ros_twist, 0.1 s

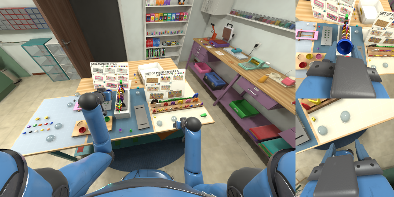R 431 -228 966, 41 0 -91, 1 -100 0, 63. L 549 250 1176, 79 3 -61, 4 -100 0, 49. Base. Head 0 49. Camera 108 -1 1630, 66 0 -75, 0 -100 0

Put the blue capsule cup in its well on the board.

right_twist: {linear: {x: 0.000, y: 0.000, z: 0.000}, angular: {x: 0.00, y: 0.00, z: 0.00}}
right_gripper: {position: 0.063}
left_twist: {linear: {x: -0.016, y: 0.157, z: -0.131}, angular: {x: -0.01, y: 0.32, z: 0.37}}
left_gripper: {position: 0.047}
cmd_vel: {linear: {x: 0.000, y: 0.000}, angular: {z: 0.00}}
head: {pan: 0.00, tilt: 0.00}
